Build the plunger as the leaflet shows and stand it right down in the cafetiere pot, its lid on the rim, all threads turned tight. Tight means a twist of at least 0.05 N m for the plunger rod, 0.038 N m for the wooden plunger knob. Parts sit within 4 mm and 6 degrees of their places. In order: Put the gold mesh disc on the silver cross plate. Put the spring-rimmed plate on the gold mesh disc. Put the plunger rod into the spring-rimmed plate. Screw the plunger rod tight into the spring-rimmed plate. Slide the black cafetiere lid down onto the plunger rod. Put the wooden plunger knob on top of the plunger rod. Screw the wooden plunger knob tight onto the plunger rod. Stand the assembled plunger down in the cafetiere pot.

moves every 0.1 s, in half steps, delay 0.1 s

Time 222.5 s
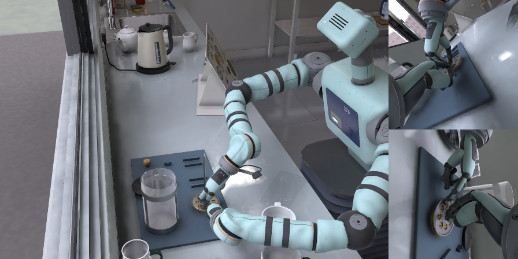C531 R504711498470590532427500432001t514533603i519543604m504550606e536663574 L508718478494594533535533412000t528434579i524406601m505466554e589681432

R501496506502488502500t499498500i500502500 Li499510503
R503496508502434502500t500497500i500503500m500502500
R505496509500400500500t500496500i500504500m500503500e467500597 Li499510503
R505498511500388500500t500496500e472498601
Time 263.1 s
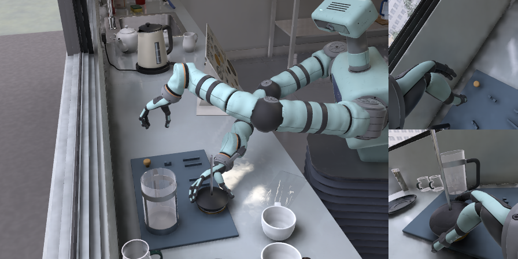C531 R508710496508556417401492485080t513481599i517593602m504596602e566673598 L465675546501600500600499493050t513491604i520430605m505428605e545637495

Rt500495496i500499500m500499500 L482536507
Rt499499498i500499500m500500499 L486538507
Rt499506502i499499501m500501499 L488540508
Rt499508503m500498500 L486538507
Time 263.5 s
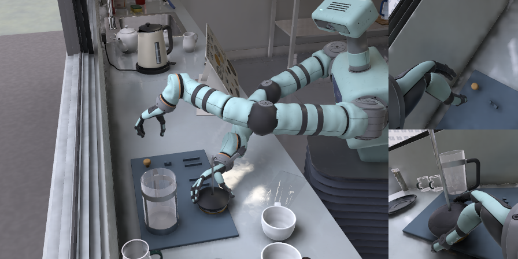C531 R508710496508556417401492485080t513479597i518589603m503592604e566673598 L461684548500600500600500493050t513492604i520430605m505429605e543642499

Rt500504501i499500500m500499500 L486540507
Rt500502501i500498501m500497501 L487540505
Rt499502501i500496501m500496501 L489540506
Rt499504502 L490538509
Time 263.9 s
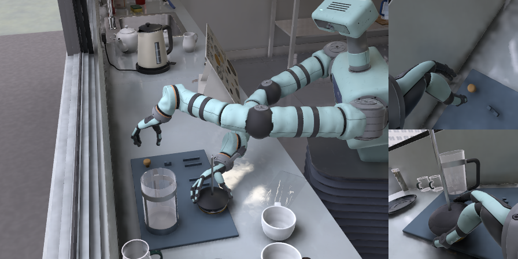C531 R508710496508556417401492485080t514484599i518589604m503591604e566673598 L457694549500600500600500493050t513492604i520430605m505429605e542648504

R506498502t499505502i499495501m501496501 L491530507
R506500502 L495522502
R506502502m501495501 L499510502
R504500502i499495502
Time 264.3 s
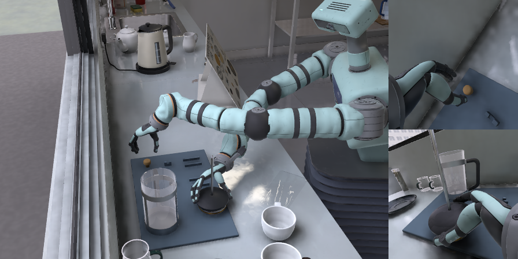C531 R508710497508556417401492485080t514486600i518589604m503592604e566673598 L454701550500600500600500493050t513492604i520430605m505429605e542653509

hold
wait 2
R506500502
hold
L507494503
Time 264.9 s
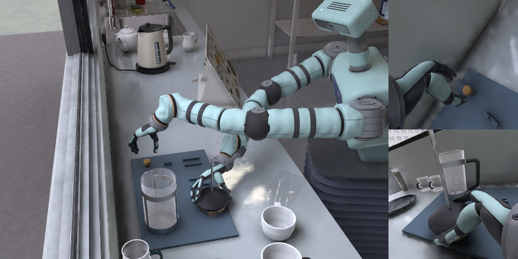C531 R507711497508556417401492486080t514486601i519588605m504591604e566673597 L454701550500600500600500493050t513492604i520430605m505429605e542653510

hold
hold
hold
L504512500t500497500i500503500m500503500
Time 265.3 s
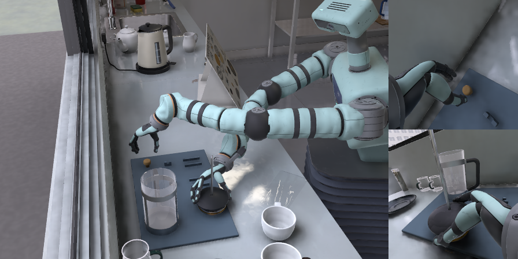C531 R507711497508556417401492486080t514487601i519588605m504591604e566673597 L455700550500600500600500493050t513492604i520430605m505429605e542653509

L504528500i500501500m500501500
L503532499t500493500i500503500m500503500
L503526499t499500500i500501500m501500500
Rt498502500i497496501m501495501 L504520500500498500500t500496500i500503500m500503500
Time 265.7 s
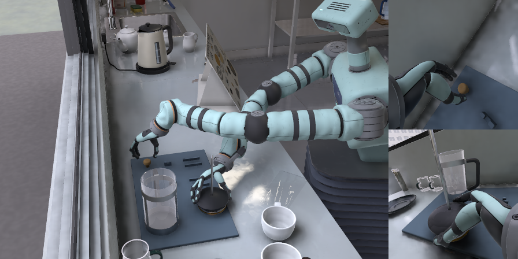C531 R507711496508556417401492486080t514487601i519588605m504591604e566673597 L454707550500600500600500493043t513488605i520432605m505431605e542656510

L504516500t500501500i500501500m500502500
L504514502t500497500i500502500
L506512502t500501500i500501500
L506506501i501500500
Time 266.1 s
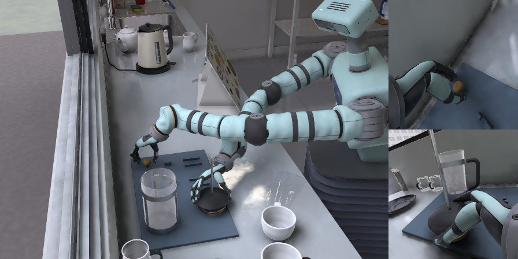C531 R507711496508556417401492486080t514487600i519588605m504591604e566673597 L454711550500600500600500494041t513487605i520434605m505433605e542659511

Li500499500
Rt499502501
Lt500497500i500503500m500503500
Lt500495500i500505500m500505500
Li500505500m500505500
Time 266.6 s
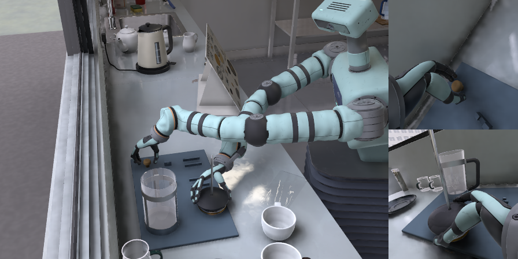C531 R507711496508556417401492486080t514487601i518588605m504591604e566673597 L454712550500600500600500494039t513487605i520435605m505435605e542659511

Lt500495500i500505500m500505500
Lt500496500i500505500m500505500
Lt500496500i500505500m500505500
Lt500496500i500505500m500505500
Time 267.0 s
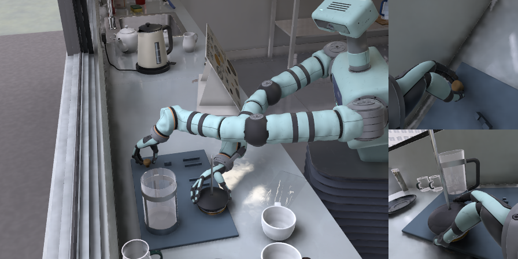C531 R507711496508556417401492486080t514487601i518588605m504591604e566673597 L454712550500600500600500494027t513481605i520441605m505441605e542659511

Lt500495500i500505500m500505500
Lt500495500i500505500m500505500
Lt500500499m500499500
Lt500495499i499502499m500502499
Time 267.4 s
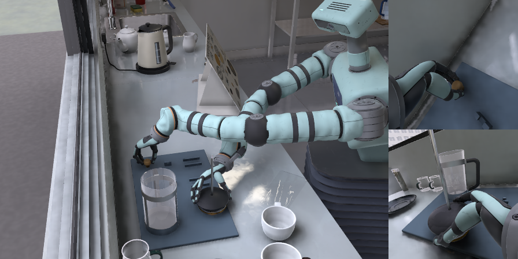C531 R507711496508556417401492486080t514487601i518588605m504591604e566673597 L454712550500600500600500494021t513479605i520446606m505445606e542659511

Lt501490498i499503499m500504498
Lt501489497
Lt501492498
hold
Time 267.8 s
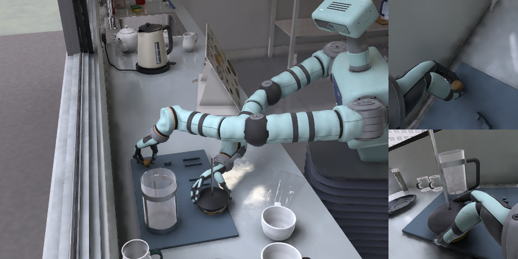C531 R507711496508556417401492485080t514487601i518588605m504591604e566674597 L454712550500600500600500494020t513477604i520445606m506445605e542659511

hold
L504478500
L505462498t500492498
L510454498500496500500
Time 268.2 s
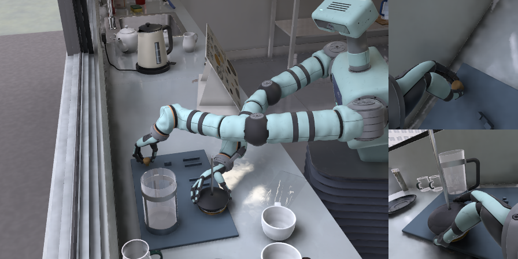C531 R507711496508556417401492485080t514487601i518588605m504591604e566674597 L454709550500600500600500494020t513478604i520445606m506445605e542658511

L515450491500492500500i499504498e498470484
L527448479500484500500e501462463
L538444468500474500500t500491498i499505499m500505498e506458450
L549440456500464500500t501490498
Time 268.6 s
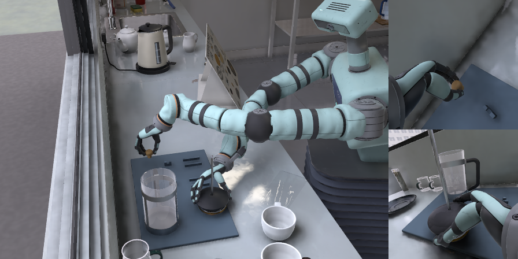C531 R507711496508555417401492485080t514487601i518588605m504591604e566674597 L458699547500600500600500503020t513478604i520446605m506445605e542651504

L558438446500458500500
L561436444499456497500
L561436444499454497500m499505498
L560436445499454497500
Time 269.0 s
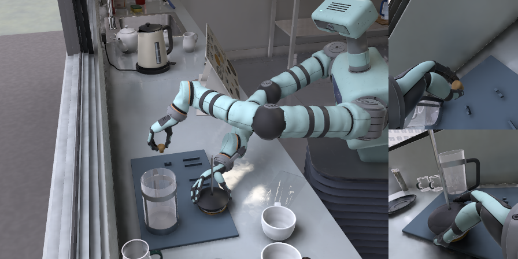C531 R507711496508556417401492486080t514487601i518588605m504591604e566674598 L470686534499600500594501535020t513477604i520446606m506445605e546640490

L560438445499454497500
L560438445499454497500
L560436445499454497500
L560436445499454497500
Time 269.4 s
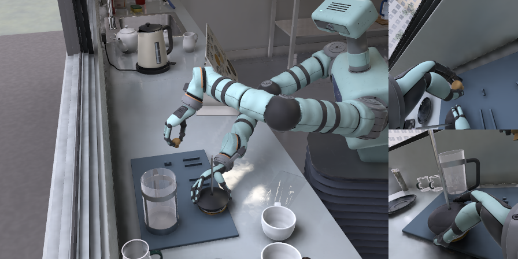C531 R508711496508555417401492485080t514487601i518588605m504591604e566674598 L483673522499600500576501565019t513477605i520446606m505445605e552629481

L559440445499456497500
L554450449499464497500
L549464456499472497500
L543480462499482497500
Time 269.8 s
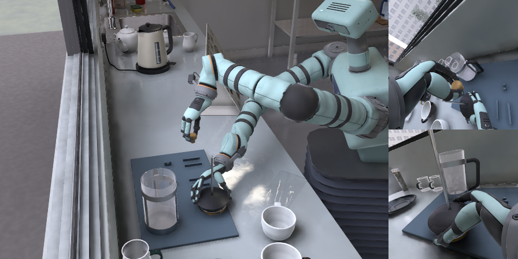C531 R508711496508556417401492485080t514487601i518588605m504591604e566674598 L495662510499600501554500584019t513477605i520446606m505445605e559618475

L538492466499490497500
L538500466
L538504466
L532504470t500490497i500505498
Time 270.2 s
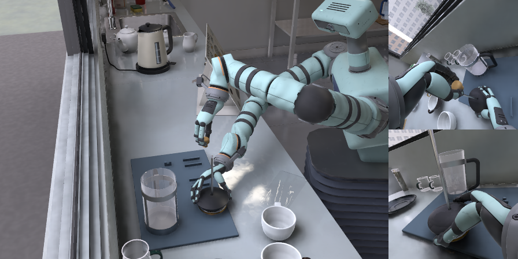C531 R508711496508556417401492485080t514487601i518588605m504591604e565674598 L504661501500600500548500588019t513477605i520446606m505445605e566616468

L527502477
L516500487
hold
hold
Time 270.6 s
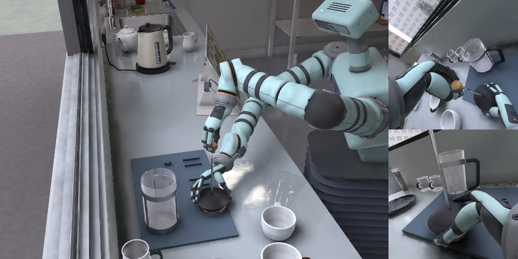C531 R508711496508556417401492486080t514487601i518588605m504591604e565674598 L508662497500600500548500588019t513477604i520446605m505445605e571617462

hold
hold
hold
L501496503
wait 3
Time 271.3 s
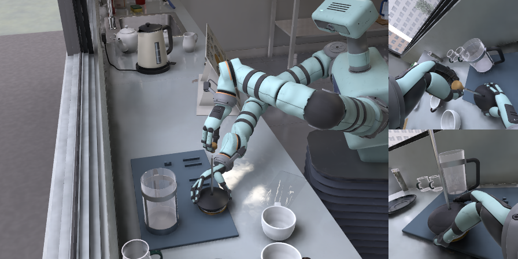C531 R508711496508556417401492485080t514487601i518588605m504591604e565674598 L508662497500600500548500588019t513477604i520446605m505445605e570617463

L502502501
L502510501
L502510501
L501504503
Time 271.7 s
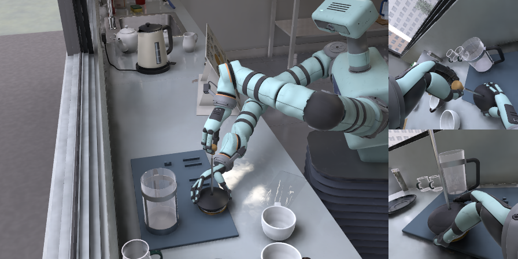C531 R508711496508556417401492485080t514487601i518588605m504591604e565674598 L508664497500600500548500588019t513477604i520446605m505445605e570617463

L501504503
L502504501
hold
hold
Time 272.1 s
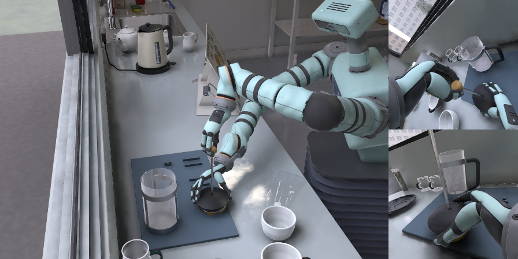C531 R508711496508556417401492486080t514487601i518588605m504591604e565674598 L507666497500600500548500588019t513477604i520446605m505445605e570618462

hold
L504500502
L504502502
hold
L503498503
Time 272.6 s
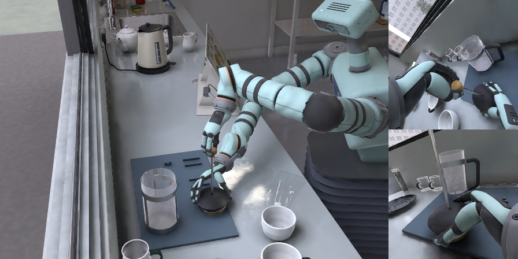C531 R508711496508556417401492485080t514487601i518588605m504591604e565674598 L507666497500600500548500588019t513477604i520446605m505445605e570618462

hold
hold
L503498503500546500500t500489497i499506498m500506498
L503498503500592500500t500488497
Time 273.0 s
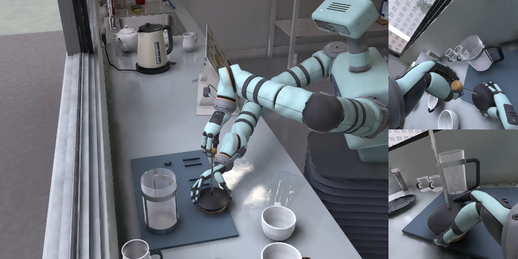C531 R507711497508555417401492485080t514487601i518588605m504591604e565674598 L507666497500600500553500585019t513477604i520446605m505445605e570618462

L504498500500608500500
L504498500500610500500t501488497
L504498502502610501500
L503498503502610501500m500507498
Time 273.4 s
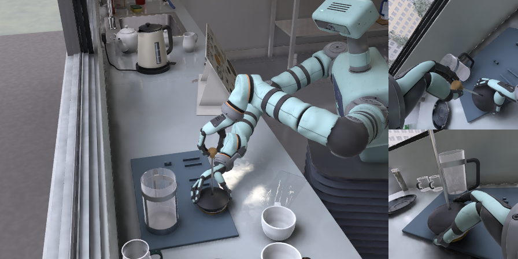C531 R508711496508556417401492486080t514487601i518588605m504591604e565674598 L508667497501600499598499520019t512477604i520446605m505445605e581627449

L504498502502610501500
L503498499502610501500
L503498499502610501500e488506503
L502498501503608499500t501491498i499505499m500505498
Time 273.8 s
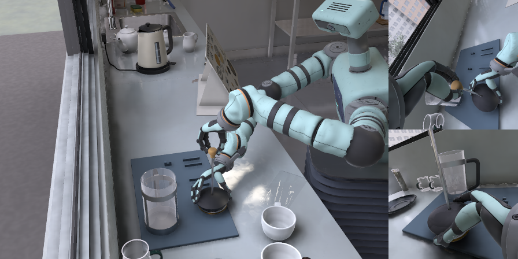C531 R508711496508556417401492486080t514487601i518588605m504591604e565674598 L508666497500600499580499440019t512477604i520446605m505445605e588630444

L501498503503608499500t500497500i500502500m500502500
L502498501502602501500t500501500i500499500m500499500
L504498502500560500500i500498500m500498500
L503498503500510500500t500501500i500497500m500498500
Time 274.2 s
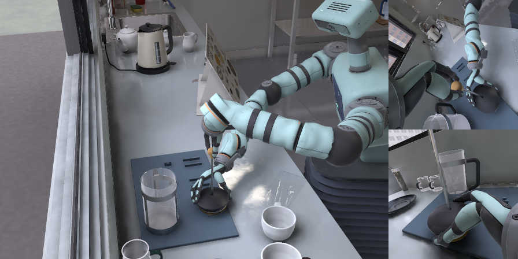C531 R507711496508556417401492485080t514487601i518588605m504590604e566674598 L508666497500600501517501401022t512479605i521446605m505444605e578632449

L503496503498456499500t500501500i500497500m500497500
L504498502498414499500t500503500i500496500m500496500
L502496501500396500500t501503499
L502494501499392502500t501502500
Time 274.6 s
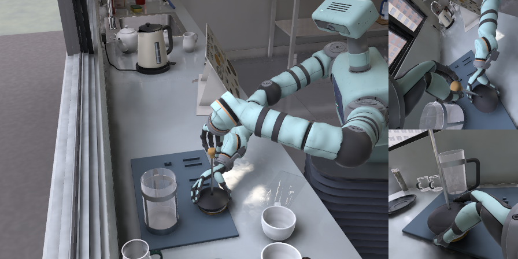C531 R508711496508556417401492486080t514487601i518588605m504590604e566674598 L508667497501600500555499417028t511481605i520442605m505440605e583631446

L501496503499392502500i500498500
L500496504499390502500
L499496502499390502500
L499494502498390504500t500497500i500502500m500502500e458482528
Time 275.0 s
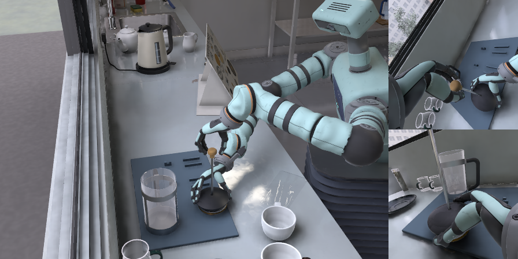C531 R508711496508556417401492485080t514487601i518588605m504590604e566674598 L508667497502600500599498484031t512483604i520440605m505439605e588629445

L499494502498390504500t500494500i500504500m500505500
L499494502497390503500
L499494502497390501500t500495500i499504500m500505500
L499492502497398501500t500496500i499504500m501500500
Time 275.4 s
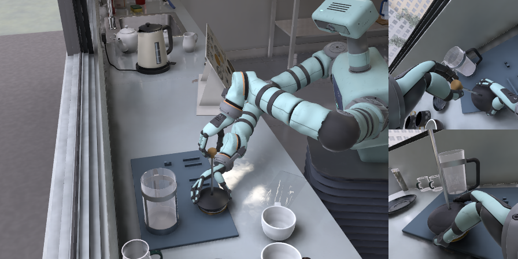C531 R508711496508556417401492485080t514487601i518588605m504590604e565674598 L508667497501600501578498563023t512478605i521443605m505442605e577625453

L502492501495438502500t501501500
L504494502495490502500t501496499i500501500m500503499
L504496502500544500500t501491497i500502499m499507498
L504496502500584500500t501490497i500503499
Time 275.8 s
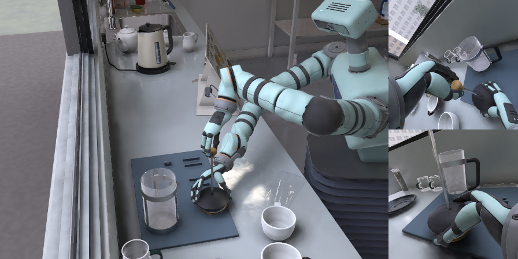C531 R508711496508555417401492485080t514487601i518588605m504590604e565674598 L507667497500600500556500583021t513477605i520444605m505443606e570620461

L504496500500602500500i499504499m500506498
L504496502500608500500t500490498i499505499m500506498
L503496503502610501500t500489497m500507497
L503496503502610501500
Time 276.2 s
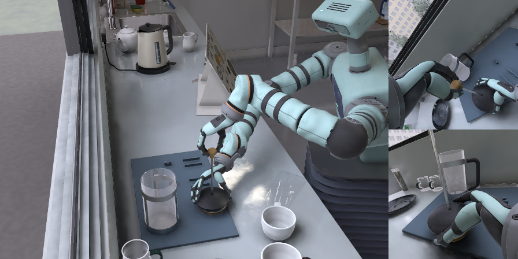C531 R508711496508556417401492486080t514487601i518588605m504590604e565674598 L508667497501600500598499520019t513476604i520444605m505443605e581628449

L502496501502610501500
L502496501502610501500e511502494
L502496501502608501500t500488497
L502496501502608501500
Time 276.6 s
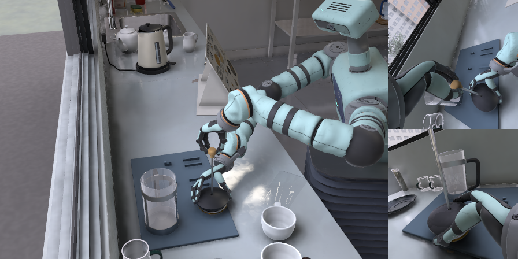C531 R508711496508556417401492486080t514487601i518588605m504590604e566674598 L508667497501600499580499440019t513476604i520445605m505444605e588630444

L502496501502610501500
L501496503502602501500
L501496503502562501500
L503496503500522500500
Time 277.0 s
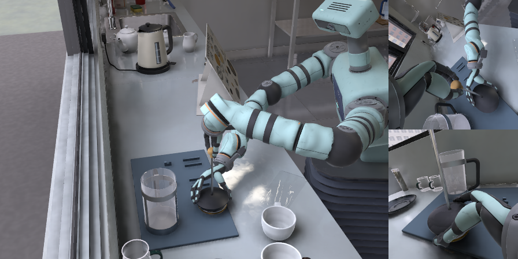C531 R507711496508556417401492486080t514487601i518588605m504590604e566674598 L508667497499600501517501401019t513476604i520445605m505444605e578633449

hold
hold
L502496501500496500500t499493498i500503499m500504499
Lt500498500i500501500m500501500
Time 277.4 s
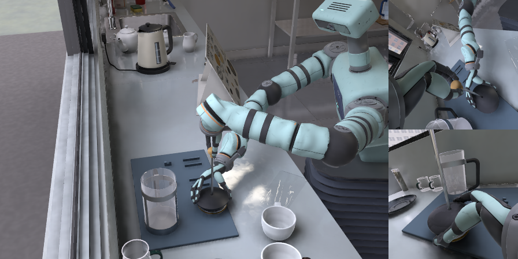C531 R507711496508556417401492486080t514487601i518588605m504590604e566674598 L508667497500600500513501401019t513476604i520445605m505444605e576633450

L503496503498496499500t500501500i500499500m500499500
L503496503498488499500t500501500i500498500
L503498503500454500500t500501500i500497500m500498500
L503498503500418500500t501501500i500497500m500497500
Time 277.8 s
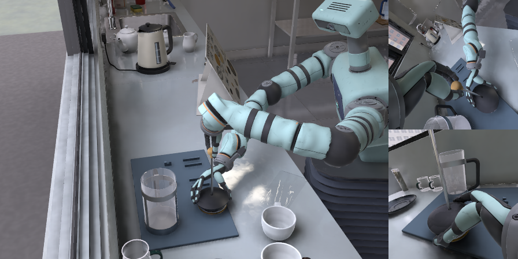C531 R507711496508555417401492485080t514487601i518588605m504590604e566674598 L508667497500600500523500403023t512479605i520444605m505443605e577633449

L504496502500400500500t501502500i500496500m500496500
L502496501499394502500t501503500m500498500
L501496503499392502500
L500496504499390502500
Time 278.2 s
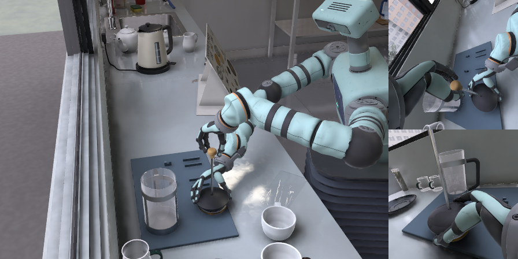C531 R508711496508556417401492486080t514487601i518588605m504591604e566674598 L508667497501600499584499446029t513481605i520440605m505439605e587630444

L499496502499390502500
L499494502498390504500t500496500i500502500m501503500e458482528
L499494502498390504500t500493500i500504500m501505500
L499494502497392501500i500504500
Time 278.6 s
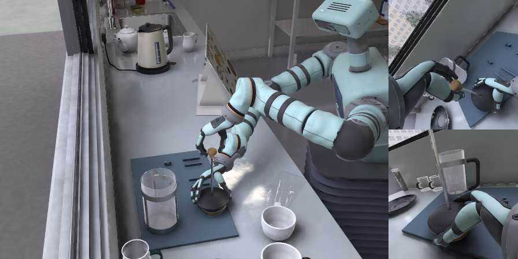C531 R508711496508556417401492486080t514487601i518588605m504591604e566674598 L508667497501600501596499526028t513481605i520440605m505441605e583628447

L500496500498392499500t500494500i500504500m500501500
L502494501497398501500t500500499i500504500
L502494501496440500500i500504500
L502496501496490500500t500495499i499501500m500503499
